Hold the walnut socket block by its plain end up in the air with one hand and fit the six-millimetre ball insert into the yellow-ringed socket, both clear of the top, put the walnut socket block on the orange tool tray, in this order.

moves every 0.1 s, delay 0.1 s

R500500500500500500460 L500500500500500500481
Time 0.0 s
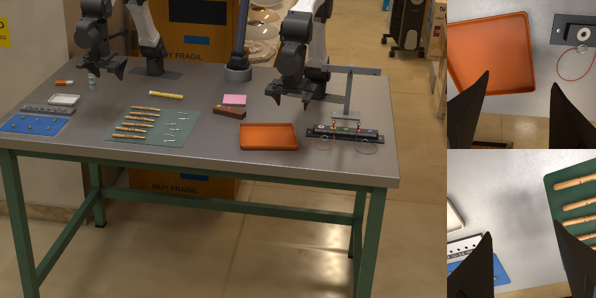C528 R412683716502600503594499466075 L551685666500600502594501466075

R505501497499495500460 L497501503500505501500
R513501492498488499460 L492502508499512502500
R519502488497481498477 L488502512499517503500
R523502486496478498500 L484500516498521504500
R523502485496478498500 L482498516497521505500
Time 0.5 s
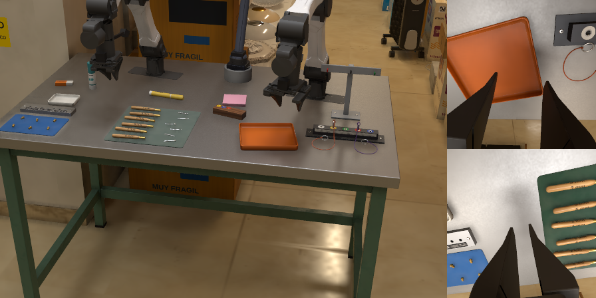C528 R417683713503600500598497481019 L548686668499600502588502453056

R523503484496478498500 L482498516497522505500
R524503484496477498500 L483498515498522505500
R523503483496477497500 L483499516498522505500
R523504482496477497500 L483500516498521505500
R523505481496478498500 L483500517498521505500
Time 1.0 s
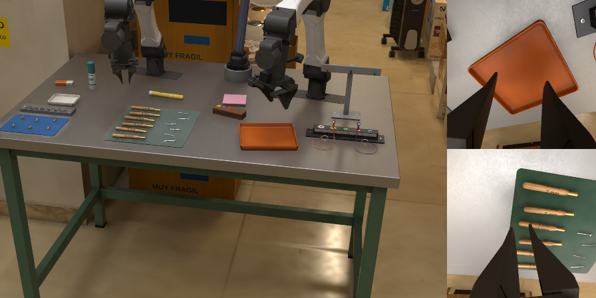C528 R427684707507600496599494516019 L541686675493600501568506426056

R524505481496478498500 L483500516498522505500
R524504481496477498500 L483500516498522505500
R523504481496477497500 L483500516498521504500
R523505482496478497500 L484499516498521504500
R523505482496478497500 L484499517498521505500
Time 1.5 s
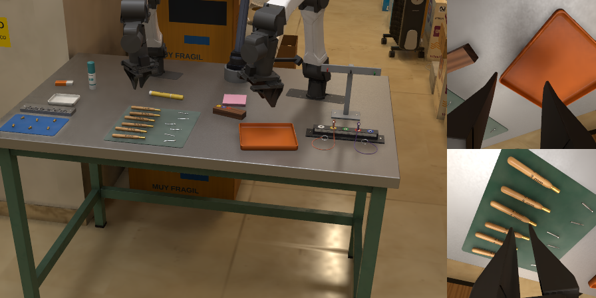C528 R438685700512599494587493550019 L534687681488599502540507408056

R524504482496478498500 L483500517498521505500
R525504482496477498500 L483500516498522505500
R525504482496477498500 L483500515499522505500
R525504483496478497500 L484499516499522505500
R525505483497478497500 L484499516498521505500
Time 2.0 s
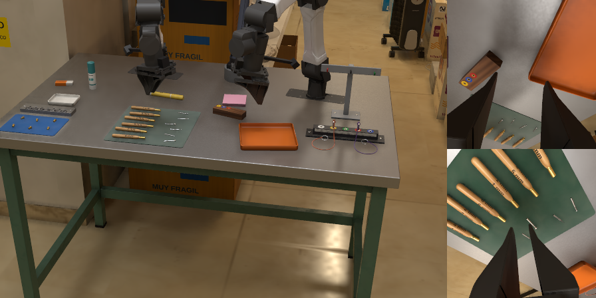C528 R448686693517598492564495577019 L527688688483598505507506400056

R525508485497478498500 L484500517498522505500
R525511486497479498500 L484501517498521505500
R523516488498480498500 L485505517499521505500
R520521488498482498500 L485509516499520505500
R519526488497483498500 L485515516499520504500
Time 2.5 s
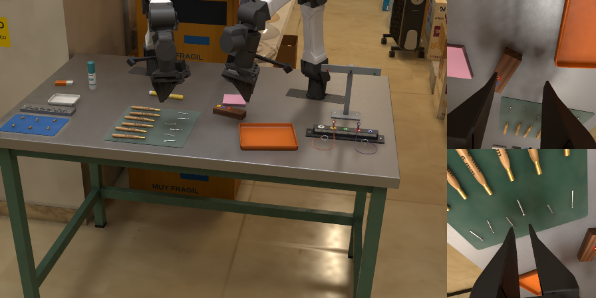C528 R458690687522597494536498593019 L520689695479597509474503403056

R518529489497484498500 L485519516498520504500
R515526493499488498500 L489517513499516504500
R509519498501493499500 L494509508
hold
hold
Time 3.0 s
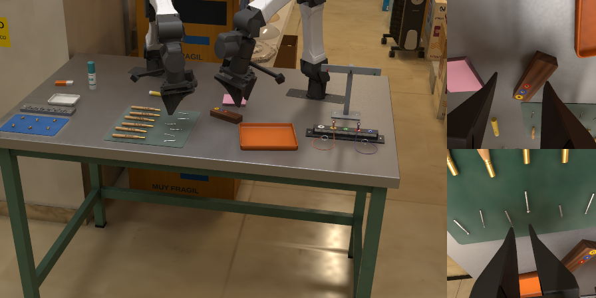C528 R464697683525597493519502598019 L515696699478597512454501411056

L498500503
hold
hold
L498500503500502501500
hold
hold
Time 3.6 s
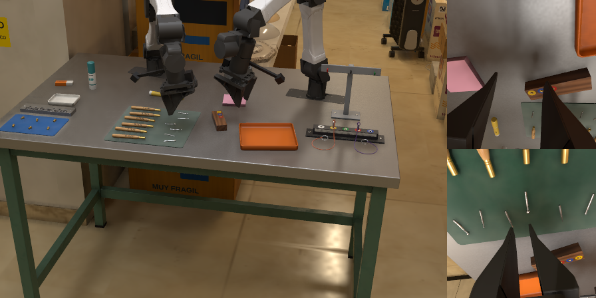C528 R464697683525597493519502598019 L515696699478597512454500411056

hold
R506511503501500498500 L498499498502486499500
R508514505501502497500 L497499495503471496500
R510514507501504497500 L495498492504461494500
R509508505499504497500 L496498489504458493500
R508502502498503497500 L498498487504458493500
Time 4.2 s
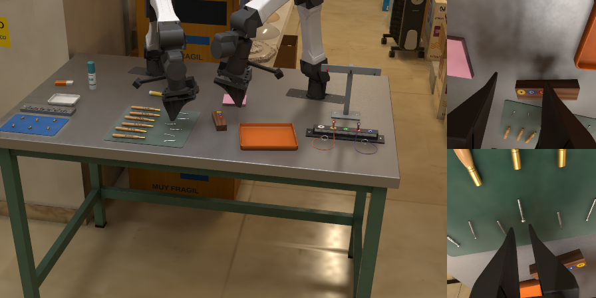C528 R465703685527596495522499597019 L514695698479597509488506401056

R506500500497502497500 L499498487504458493500
R504500499498501498500 L499498488505457493500
R501501500 L499498489505457492500
R501502500499500500500 L499499488505457492500
R501505501500500500500 L499499488505457492500
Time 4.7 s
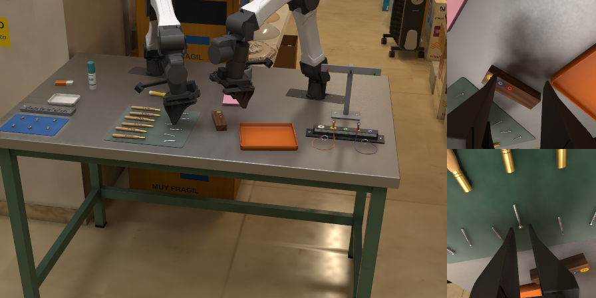C528 R466706685528596494525499597019 L514694694485599505548511413056

L499500488505457492500
L500500488505458492500
L499499488504457492500
R500502501 L499499488504457492500
L498499489504458492500
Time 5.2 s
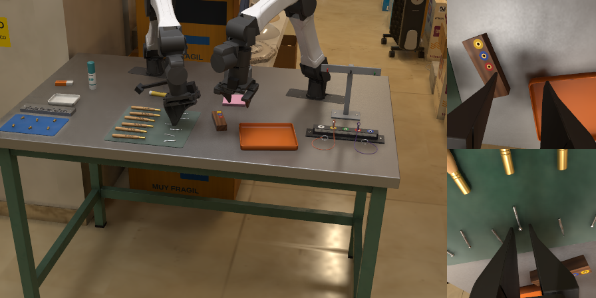C528 R466707686528596494525499597019 L513693689494600506595507470056

L499500490505460493500
L499500493503472495500
hold
L500501497
hold
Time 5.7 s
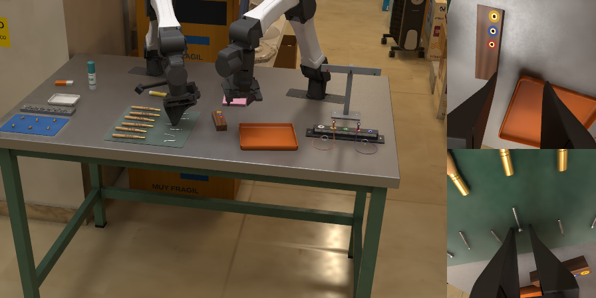C528 R466707686528596494525499597019 L512693687498600509599501513056

R500500500
R499498499499502500500
R500495498498504499500
R500493498497505499500
R500491497497505499500
R499493497
R499496497498502500500
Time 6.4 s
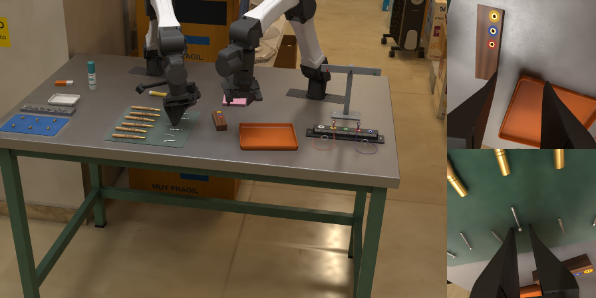C528 R466707685528596492529500596019 L512693687498600509599501513056

R500498498
R500501499499501500500
R499504500
R499506500500500500500
R499507500
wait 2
R499507500500500500482
hold
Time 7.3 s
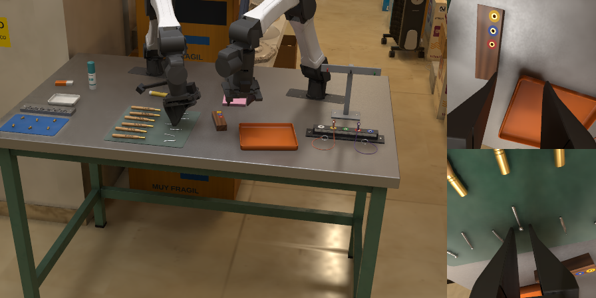C528 R466707685529595491530500595018 L512693687498600509599501513056

hold
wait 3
R499494502
R498481502500501500500 L499502497
R496471500498504500500 L491504496
R493465495493507500500 L483505494
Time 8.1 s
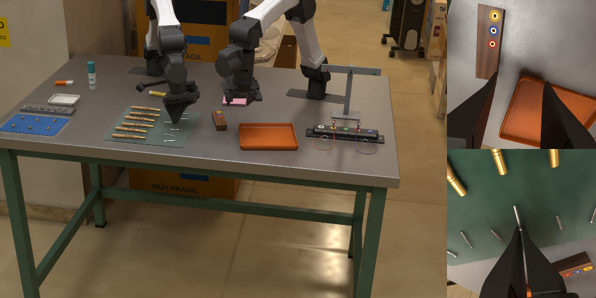C528 R466705686528596493531498595004 L512693687498600509599501513056

R487463493488512500500 L477506494
R482465493485515499500 L474506496
R479471497484517499500 L473507497
R479477499485517500500 L474507497
R480480500486517500500 L482506498
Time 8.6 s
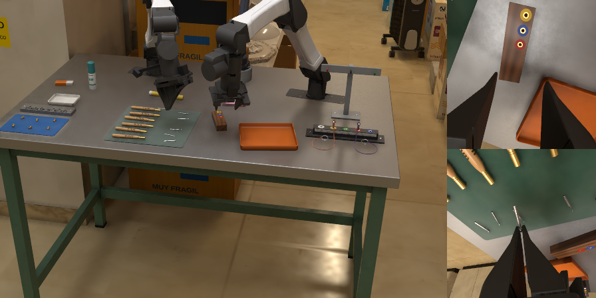C528 R460693684526592470549514586004 L501695684498600509599501514056

R480479499487517500500
R480478499486517500500
R479476498485517500500
R479476499485517500500
R479476499485517499500
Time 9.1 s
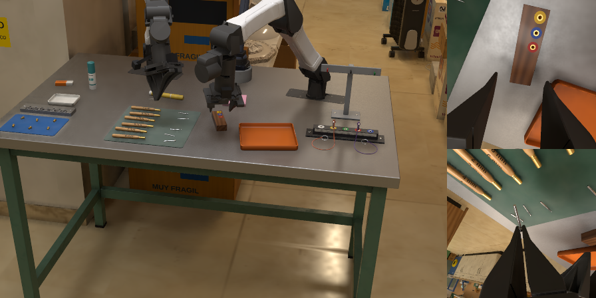C528 R451685683515584447569530566004 L498695683498600508599501514056

R482477500485517499500
R486476500485516499500
R493475500484515499500
R500473501483515499500
R511472503482513500500
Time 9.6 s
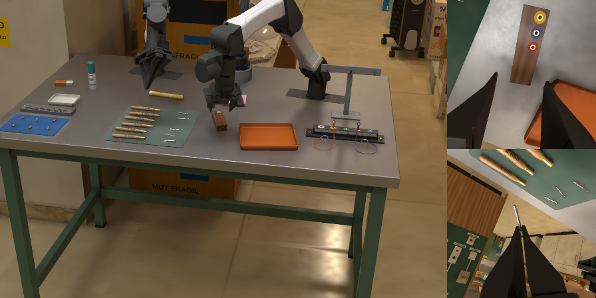C528 R445675682500569428583540539004 L498695683498600508599501514056

R519471505481511500500
R522470506481510499500
R523469506480511499500
R523469506480511499500
R524470506480510499500
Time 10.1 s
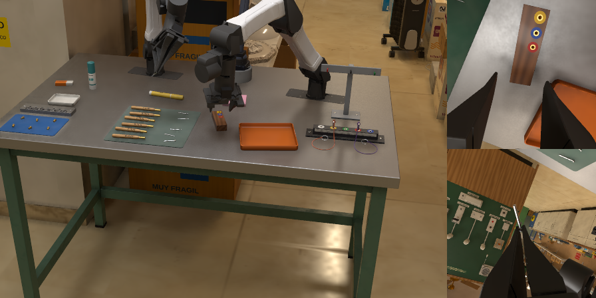C528 R454663684486546412588547511004 L498695683498600508599501514056

R524470506481510499500
R523471506482510499500
R515479505487507499500
hold
R502497502
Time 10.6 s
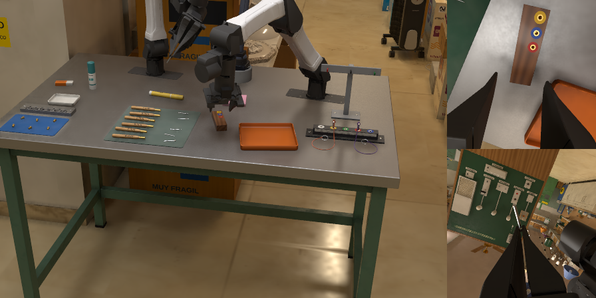C528 R463652686474524406588546488004 L498695683498600508599501514056

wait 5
L500510501501499498500
L502517500501499497500
L503522500
L504525501501499496500
L504526501
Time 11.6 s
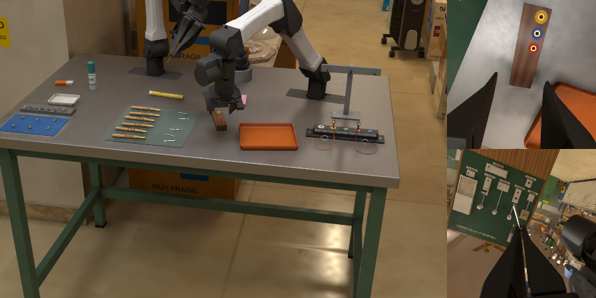C528 R464651686475523406588546488004 L499699683498600508599500515056

L504526500
L503525501
L502525501501500499500
L502519501
hold
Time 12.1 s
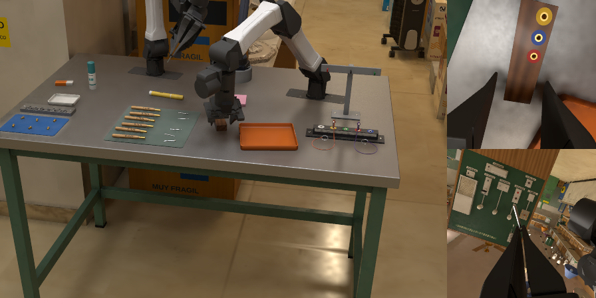C528 R464651686475523406588546488004 L499707683500600509599499515056

hold
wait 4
L502507501501500499460
L502507501501500499460
L503507500501500499460
L501507500501500499468
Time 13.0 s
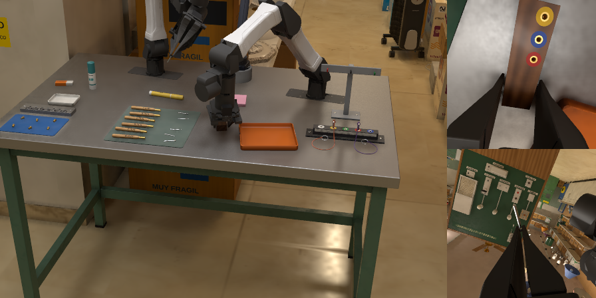C528 R464651687475523406588546488004 L499709683500600509599499515041

L501507500
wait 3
L500494500
L500481500501499499500
L499474499502496501500
L497474500504493502500
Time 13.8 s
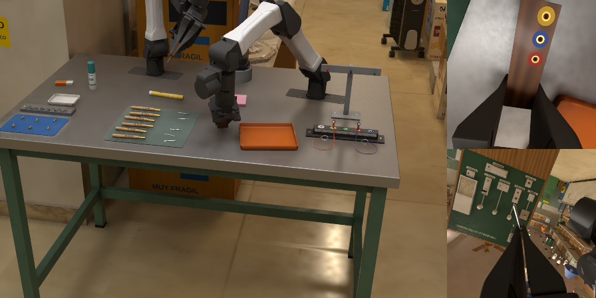C528 R464651687475523406588546488004 L500706683501599510599497515031

L496476502507489504500
L496476502509485505500
L496479503510483506500
L496479503511482506500
L496478503511482507500
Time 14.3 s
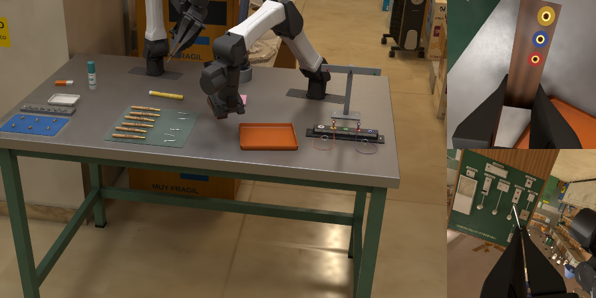C528 R464651687475523406588546488004 L499699685495598521595498531031

R501497503 L498477505511482507500
R508489512498499500500 L498477506511482506500
R518481523499496500500 L497478505511482506500
R532484528499492500500 L497480504511482506500
R542493526499489500500 L498480505512483506500
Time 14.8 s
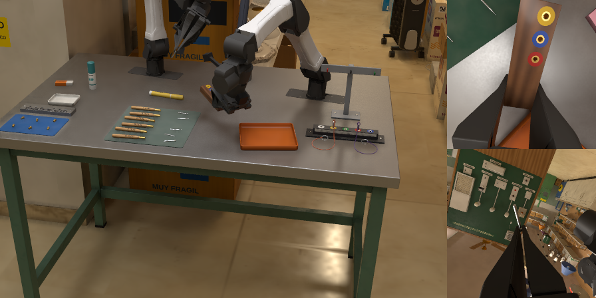C528 R468648691478523405588546491004 L497691686478591534582498558031

R547500523499488499500 L497480505512483506500
R545505522499488500500 L496479504511482507500
R537506517499490500500 L496479503510482507500
R530506511499492500500 L497479503511482507500
R519507502499494500500 L497479503511482507500
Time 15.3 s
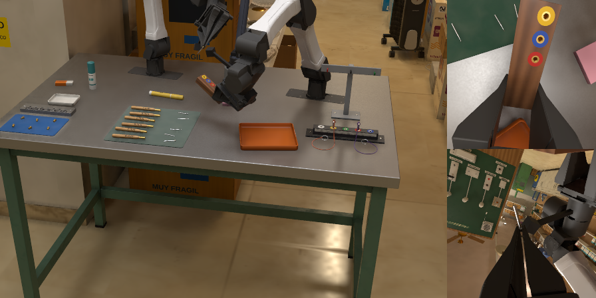C528 R488649701496522403589546507004 L496686688462583542564491576031

R510511494 L497478503511482507500
R505515489 L497476503511483508500
R500515487 L498476502510484508500
R497512490501499501500 L499481501507489506500
L499487500503494504500
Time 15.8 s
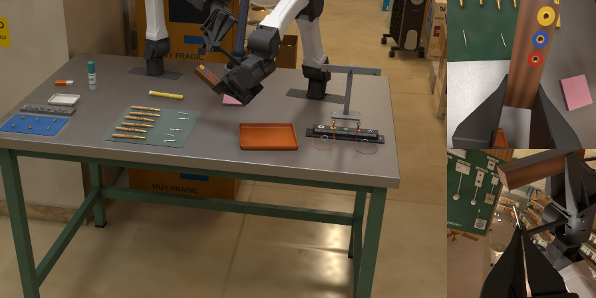C528 R491652698500521402589545510004 L495679689445572542543482588031

hold
R500505498
hold
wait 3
R500502495
R501499490501500500500
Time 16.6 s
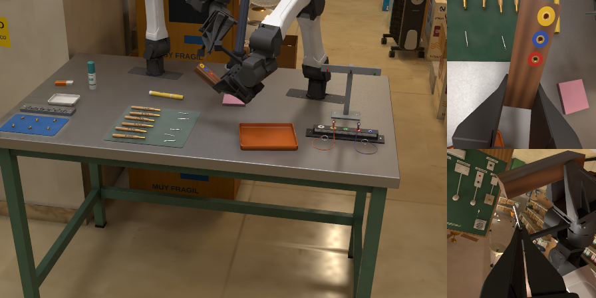C528 R491652697501521402589545510004 L495678689443571541541481589031

R502496487
R502493486500501499500
R501494487499501498500
R501497487
R500502488
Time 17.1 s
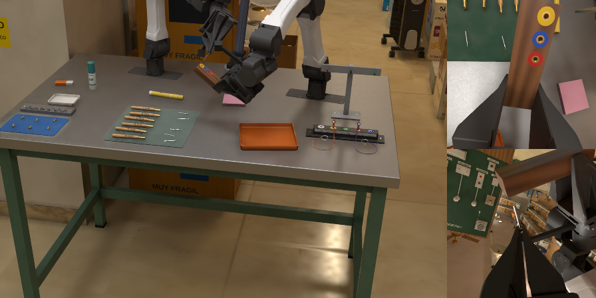C528 R491651693500522402589544510004 L495678689443571541541481589031

R499505488499500499500
R498505487498501498500
R498506488
R498507491
hold
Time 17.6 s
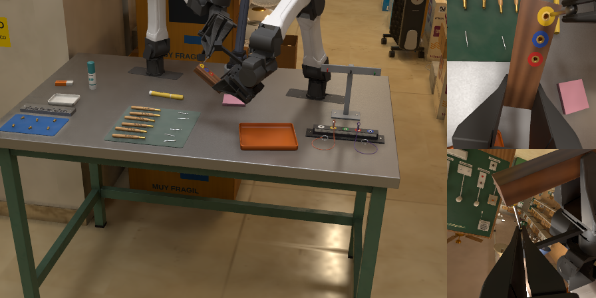C528 R490652688499520402590542508004 L495678689443571541541481589031

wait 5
R501504500
R501503502502499500500
R500504502
R500504503503500500500
R499502502
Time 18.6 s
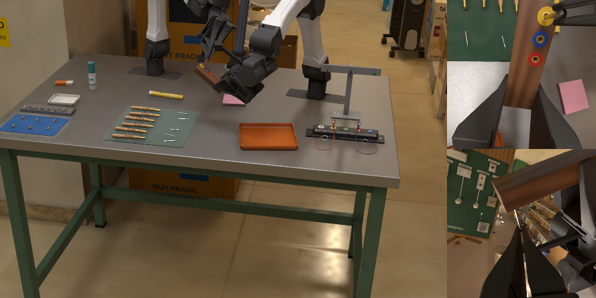C528 R491653688499521402590542509004 L495678689443571541541481589031

R498501501
R499501501
R500501502501500500500
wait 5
R492503502502503503500 L500493501
R486506503503505505500 L500493501500500502500
R485505503502505505500 L500493501
R485505503502506505500
R486511505504505506500 L499488501501500504500
R487517506506504506500 L497485501501500506500
R488517507506503506500 L497485498500499506500
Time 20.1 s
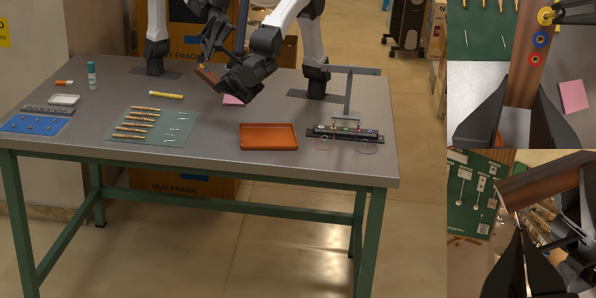C528 R490654688498523403590543508004 L495678689444571542541481589031

R490515507 L497487495
R492516507506502505500 L496485496500499506500
R494517506506501505500 L494483497500499507500
L494483497
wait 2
R488526510508502507500 L495480497500499509500
R483534513510503510500 L495476496500499510500
R480540516512504512500 L494473495500498511500
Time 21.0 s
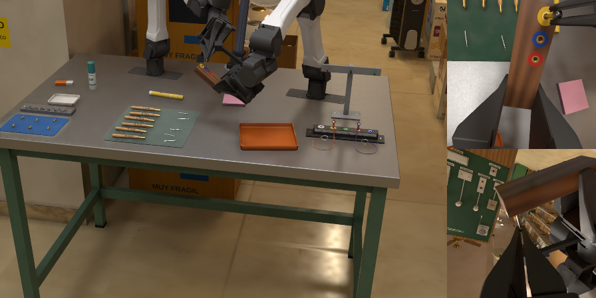C528 R489655689498524403589544509004 L495678689443571542541481589031

R479543516514504513500 L493470494501498512500
R479541516 L493469494
R481538515513503512500 L494471495
R488522509507502507500 L495481497500499508500
R496506504502500502500 L497490500500500504500
R497503503501500501500 L498492500500500503500
R497503502501500501500
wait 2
R497503503501500501512
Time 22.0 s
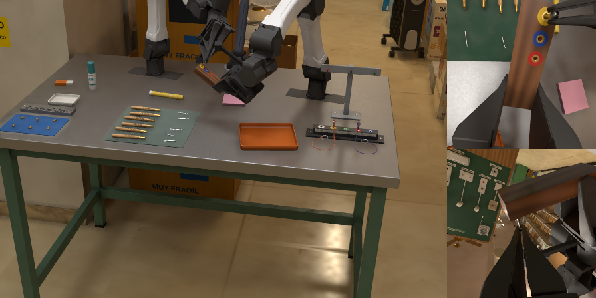C528 R489656689498523403589544508004 L495678689443571542541481589031

hold
hold
hold
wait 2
R498498512500502495540
R498496521499505487540
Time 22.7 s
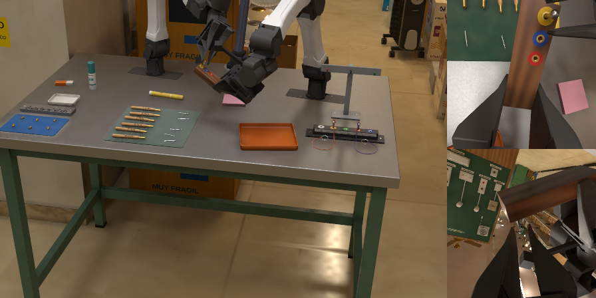C528 R489657690497524403589544508016 L495678689443571542541481589031

R494497522499512471533
R493500518499517456500
R495504513499519447500
R497508510500520443500
R495507505500521442500
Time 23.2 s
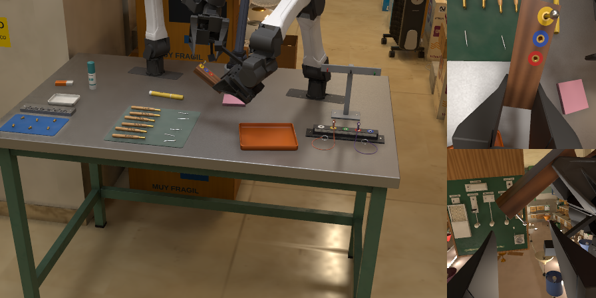C528 R488656696493526404600503494065 L495678689443571542541481589031

R495504503500521442500
R495502503500519446500
R495502503500516453500
R496502503500511470500
hold
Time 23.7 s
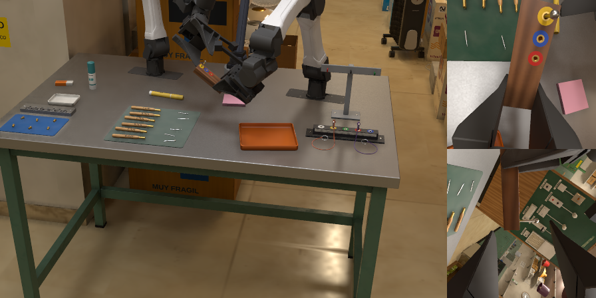C528 R487658698491536407551421465065 L495678689443571542541481589031

hold
R497502502501500499500
hold
hold
hold
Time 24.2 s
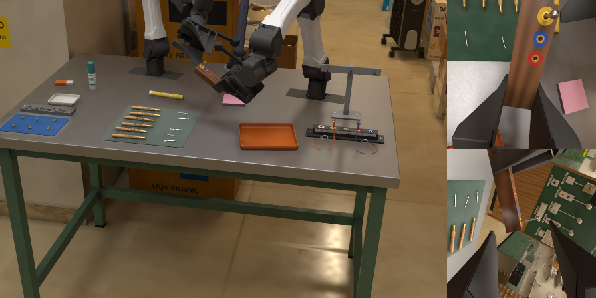C528 R487658698491537407540416463065 L495678689443571542541481589031

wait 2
R497503497
R496504490500500500500
R497505484
R499506481499499501500
R501505481
R501501480498499501500
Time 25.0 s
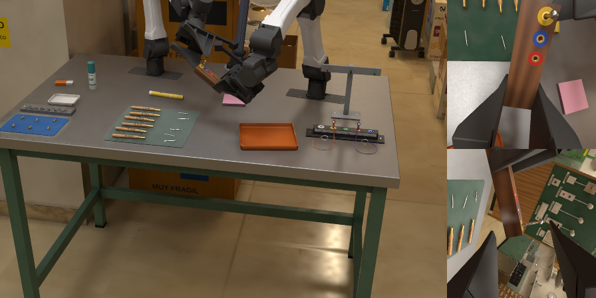C528 R485660694491537408540416463065 L495678689443571542541481589031

R501498485498499500500
hold
hold
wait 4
R502497496499499500471
hold
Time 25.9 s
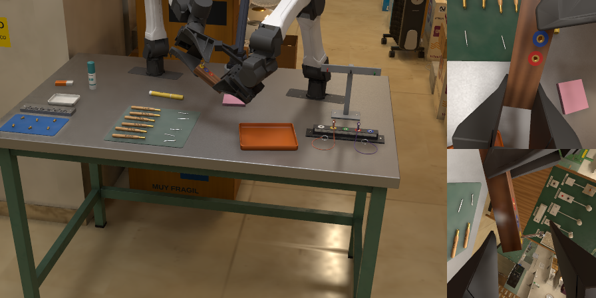C528 R485661689491536407541416464065 L495678689443571542541481589031

hold
L497492500
R502496497499500499500
hold
R501496496
R501496496499500499507
L498493500
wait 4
R502496497499500499516
hold
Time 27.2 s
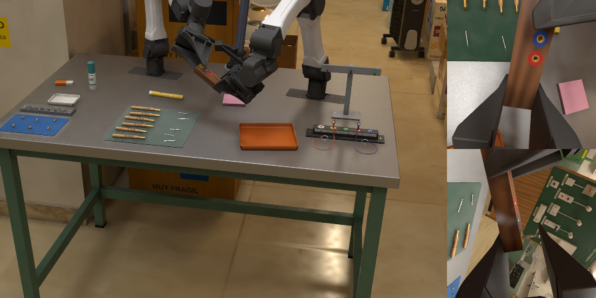C528 R485662689491536407542417464039 L495678689443571542541481589031

hold
hold
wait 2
R503493506
R503489516
R501486523
